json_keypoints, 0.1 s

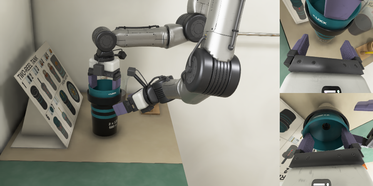R 386 -28 186, -1 0 -100, -94 34 1, 82. L 305 7 141, 78 -34 -53, -40 -92 0, 94. Base. Camera 195 1024 637, 6 -91 -40, -100 -8 4
{"right": {"points": [387.4, -28.4, 306.2, 434.2, -45.4, 185.8, 338.5, -11.2, 186.6]}, "left": {"points": [211.0, 47.8, 204.1, 281.9, -44.8, 140.4, 327.2, 59.8, 140.8]}, "base": [0.0, 0.0, 0.000]}

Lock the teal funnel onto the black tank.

{"right": {"points": [388.3, -28.6, 305.2, 441.0, -47.7, 184.8, 333.6, -9.3, 185.7]}, "left": {"points": [211.2, 48.0, 204.0, 282.0, -44.6, 140.4, 327.4, 60.0, 140.8]}, "base": [-0.2, 0.0, 0.000]}
